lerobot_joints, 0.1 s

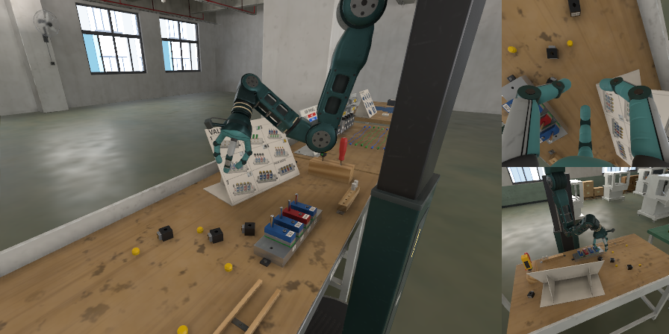R joints -31 4 124 46 -113 101, 324 242 202, 19 17 -97, 65 -76 0, 52, tips 0 -35 153, 30 17 152, -30 17 153. Torso joints 842. Base. Camera -230 731 493, 63 -68 -38, -73 -68 1
{"j1.pos": -31.4, "j2.pos": 4.3, "j3.pos": 124.4, "j4.pos": 46.5, "j5.pos": -112.9, "j6.pos": 100.7, "grip.pos": 36, "thumb_x.pos": 0.0, "thumb_y.pos": -34.7, "thumb_z.pos": 152.9, "index_x.pos": 30.0, "index_y.pos": 17.3, "index_z.pos": 152.3, "middle_x.pos": -29.7, "middle_y.pos": 17.1, "middle_z.pos": 152.7, "t1.pos": 841.7, "forward.pos": 0.0, "left.pos": 0.0, "turn_left.pos": 0.0}

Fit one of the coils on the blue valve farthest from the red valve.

{"j1.pos": -40.5, "j2.pos": 8.8, "j3.pos": 112.2, "j4.pos": 44.9, "j5.pos": -112.9, "j6.pos": 95.9, "grip.pos": 36, "thumb_x.pos": 0.0, "thumb_y.pos": -34.9, "thumb_z.pos": 152.9, "index_x.pos": 30.6, "index_y.pos": 16.9, "index_z.pos": 152.4, "middle_x.pos": -29.3, "middle_y.pos": 17.1, "middle_z.pos": 152.3, "t1.pos": 841.7, "forward.pos": 0.0, "left.pos": 0.0, "turn_left.pos": 0.0}
